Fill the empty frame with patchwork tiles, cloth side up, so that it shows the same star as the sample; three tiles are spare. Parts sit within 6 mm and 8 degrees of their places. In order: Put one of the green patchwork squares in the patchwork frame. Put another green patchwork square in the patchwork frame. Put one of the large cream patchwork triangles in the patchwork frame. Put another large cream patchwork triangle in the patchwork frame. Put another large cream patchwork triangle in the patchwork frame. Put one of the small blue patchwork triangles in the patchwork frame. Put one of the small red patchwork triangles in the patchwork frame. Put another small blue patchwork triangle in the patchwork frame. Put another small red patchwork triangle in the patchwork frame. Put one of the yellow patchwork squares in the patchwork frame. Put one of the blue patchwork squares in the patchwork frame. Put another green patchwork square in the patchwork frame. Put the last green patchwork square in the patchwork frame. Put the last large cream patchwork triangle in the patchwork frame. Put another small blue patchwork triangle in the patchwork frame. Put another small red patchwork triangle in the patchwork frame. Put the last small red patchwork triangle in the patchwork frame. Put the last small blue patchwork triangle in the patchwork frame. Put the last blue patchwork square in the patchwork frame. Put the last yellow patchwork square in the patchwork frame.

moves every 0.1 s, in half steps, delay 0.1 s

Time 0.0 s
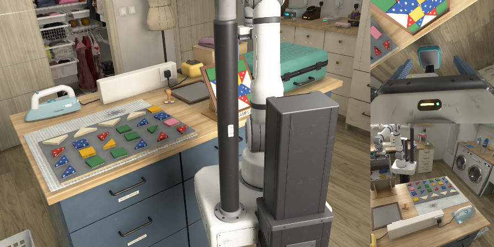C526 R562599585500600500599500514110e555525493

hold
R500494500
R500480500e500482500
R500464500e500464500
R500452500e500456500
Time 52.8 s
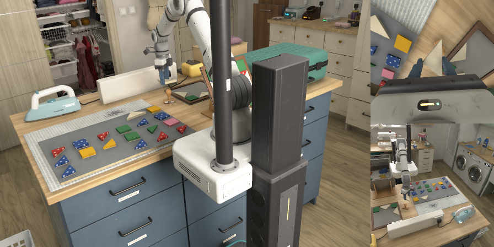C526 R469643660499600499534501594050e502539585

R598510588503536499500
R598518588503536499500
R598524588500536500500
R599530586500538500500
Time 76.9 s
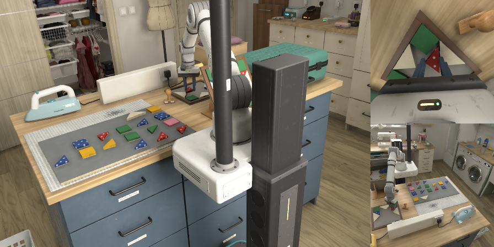C526 R497665679500600500402500521035e515555602

R499520497
R496510494
R493504489500500500510
R494500492
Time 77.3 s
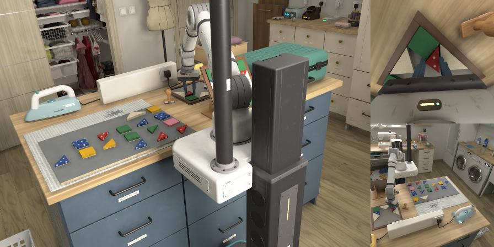C526 R497670677500600500402500521035e514557603

R498500495
hold
hold
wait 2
R502484501
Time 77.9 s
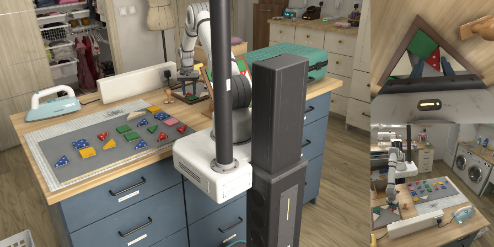C526 R496670676500600500402500521045e514556603

R502468494
R502458469500498500500
R503458437500498500507
R493466404500498500500
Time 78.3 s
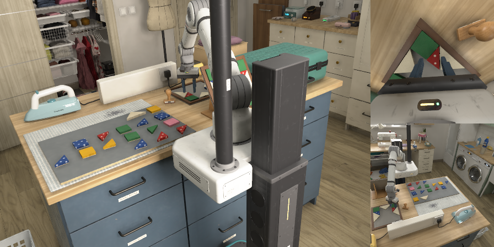C526 R496664674500600500402500520045e514551600

R478476382500498500500
R453486380
R434492388
R418498395
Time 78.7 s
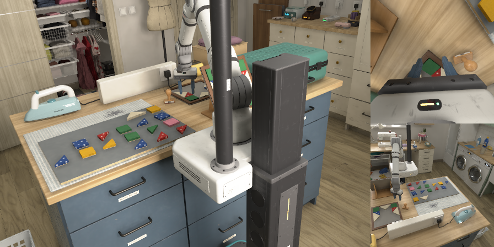C526 R492659651500600501402500519052e512536586

R410500400
R405500403
R405502403
R407502404
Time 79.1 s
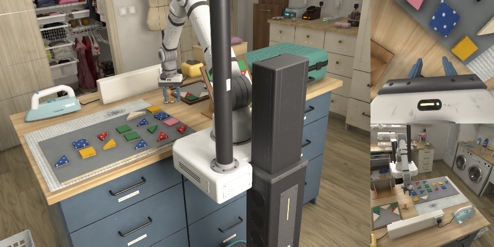C526 R473658628500600500402500519052e503530574

R407502404
R407500404499502502500
R407500404
R406502405
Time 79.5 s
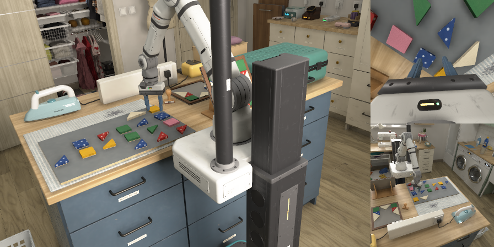C526 R452659607500600500402500520052e493528563

R404502405
R404502405
R404502407
R404502407
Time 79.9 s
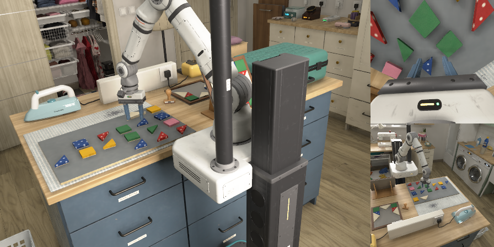C526 R432659586500600501402500520052e482529553

R402502406
R404502405
R404502405
R404500405
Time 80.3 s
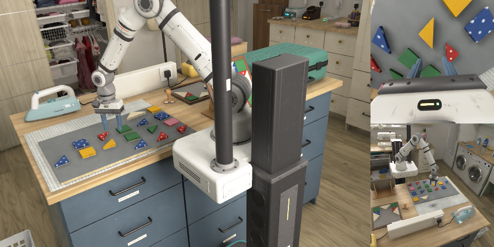C526 R412660565500600500402500520052e472533542

R404502405500502500500
R404502405
R406502405
R412502412
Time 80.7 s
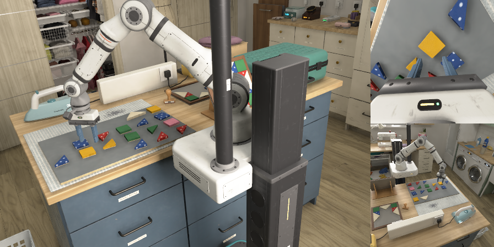C526 R391660544501600501402500521052e461541532

R422502421
R442500443
R466500465
R484500484
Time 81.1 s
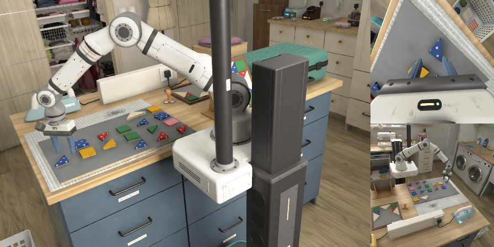C526 R375660527501600501402500521052e452550523

hold
hold
hold
hold
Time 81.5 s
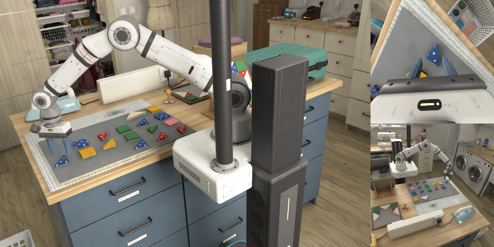C526 R372661525500600500402500521052e451552522

hold
R501514503500496500500
R502530505500494500500
R501538504
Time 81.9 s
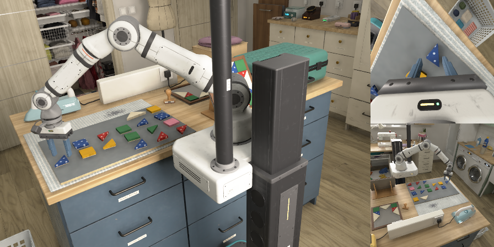C526 R373663525500600500402500519052e451552522

R499536502500498500480
R500522500
R501510498
hold
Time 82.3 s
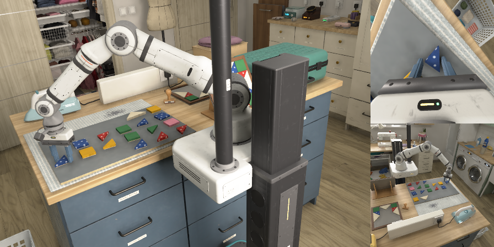C526 R373669526500600500402500517043e449556522

hold
hold
hold
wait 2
R500484500
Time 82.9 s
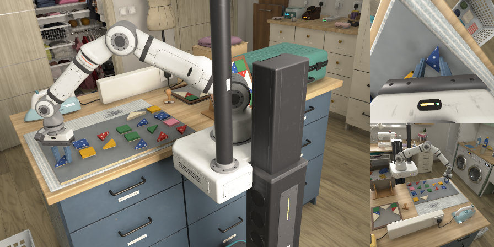C526 R373669526500600500402500517035e449556522

R505470504500502500500
R521460520499512502500
R540458542500526500500
R563464567500540500500
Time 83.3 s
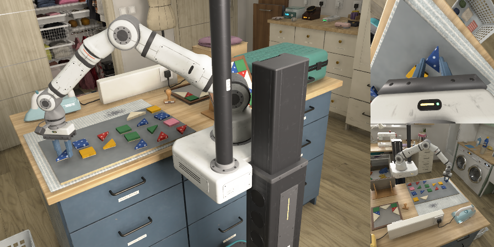C526 R374664527500600500402500521035e451552523

R580476581500550500500
R590486589498556499500
R591492591498558499500
R590494593501558498500
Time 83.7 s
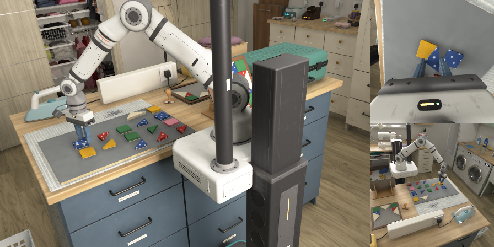C526 R393658547499600499419500559035e462540532

R591496591501558498500
R591498591501556498500
R588498593501556498500
R589498591501558498500
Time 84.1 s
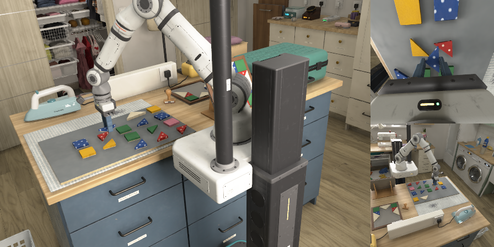C526 R413657567500600499451500587035e472532542

R591500591501558498500
R591498591501556498500
R589498591503556499500
R588498593502558501500
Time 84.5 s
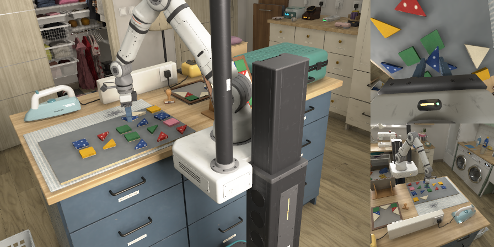C526 R432657587500600499493501600035e482529552

R588500593500558500500
R588500593501556498500
R588500593501556498500
R588498593501558498500
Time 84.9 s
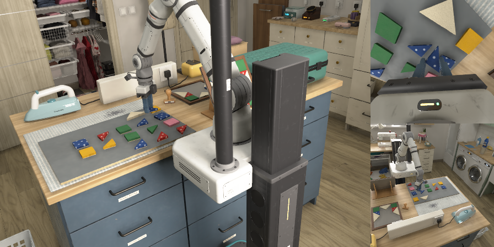C526 R451657607500600500536501593035e492527562

R588498593501558498500
R588500593501556498500
R588500593501556498500
R585498596502556501500
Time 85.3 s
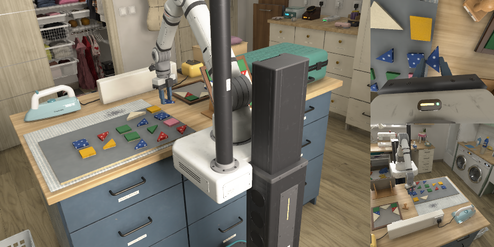C526 R468657625500600499568501573035e501529572

R582498597502558501500
R579498600501558498500
R576500603501556498500
R570500607501556498500
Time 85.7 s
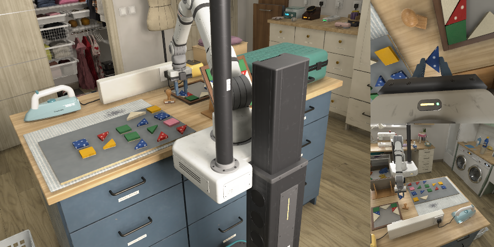C526 R488656649500600499595500532035e510534583

R566498608501554498500
R557498603500550500500
R548500591502544501500
R534500567503532499500
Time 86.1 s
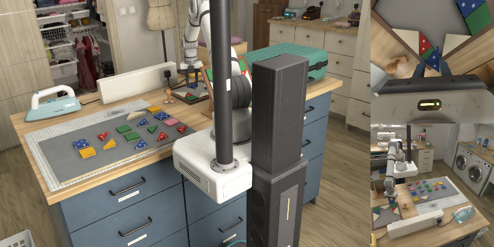C526 R502656672500600499600500493035e517544595

R521498541501520498500
R509498518500510500500
hold
hold
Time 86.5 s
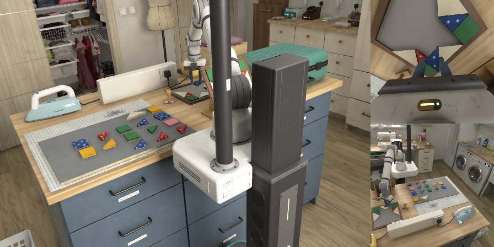C526 R506656680500600499598500479035e520551601

hold
R500500500
hold
R501506496
R499514491
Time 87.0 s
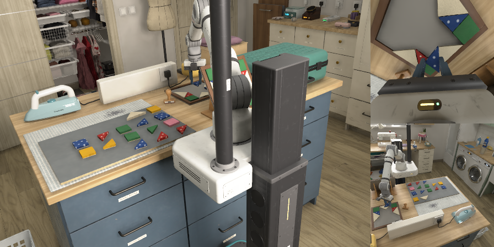C526 R506656680500600499598500480035e520551601

R498526487
R499534485
R498538487
R500538489
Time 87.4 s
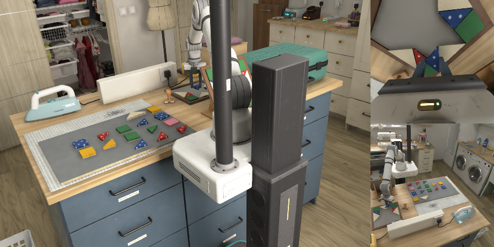C526 R506662678500600499598500480035e520552601

R500534494
R501524498
R501514496
R502506488
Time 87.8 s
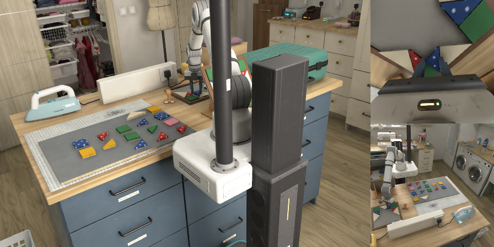C526 R506669676500600499598500480035e519554603

R502500488502500501510
R501500492
hold
hold
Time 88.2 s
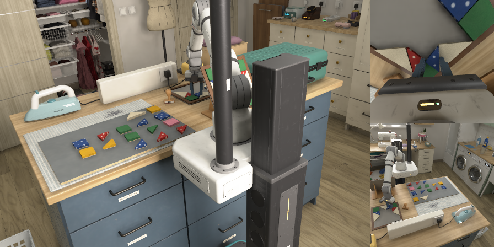C526 R506670674500600500598500480042e519553602

hold
hold
R502486501
R499470497
R487460476500498500500
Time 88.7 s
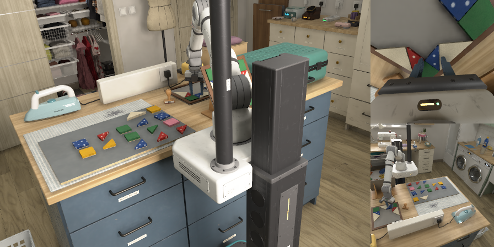C526 R506669674500600500598500480045e519553602

R471460450500496500507
R451470423500494500500
R432484404498492499500
R421494398498494499500
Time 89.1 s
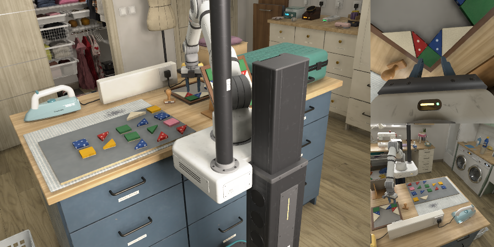C526 R500661664500600500598501482050e517543594

R414500402500496500500
R409502409
R406502412
R403504413
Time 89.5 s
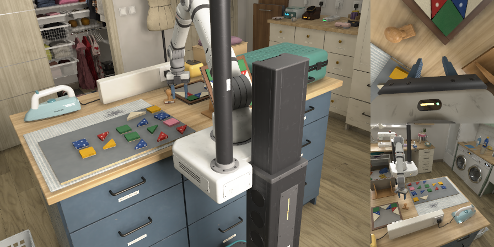C526 R482661643500600500599500486052e507535583

R403502415
R402502417
R402500417
R402500417
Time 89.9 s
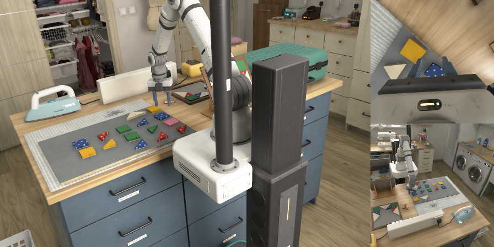C526 R461661624500600500599500486052e496533573

R402500417500498500500
R400500416
R400500416
R402498417
